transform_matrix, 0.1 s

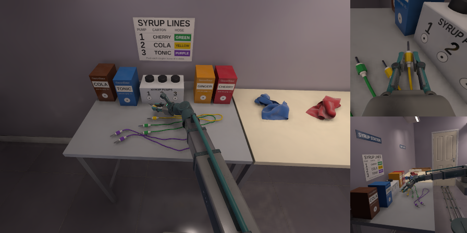R 776 317 879, 51 78 -37, 86 -47 20, 19. Base. Head 2 44. Camera 37 173 1523, 72 3 -70, 4 -100 0
matrix: 0.018 0.860 0.510 0.776 0.421 -0.469 0.776 0.317 0.907 0.201 -0.371 0.879; gripper: 0.019
base: 0.000 0.000 0.000
head: 0.036 0.773

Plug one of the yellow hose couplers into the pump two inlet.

matrix: 0.005 0.746 0.666 0.777 0.319 -0.632 0.706 0.314 0.948 0.208 -0.241 0.888; gripper: 0.000
head: 0.037 0.773
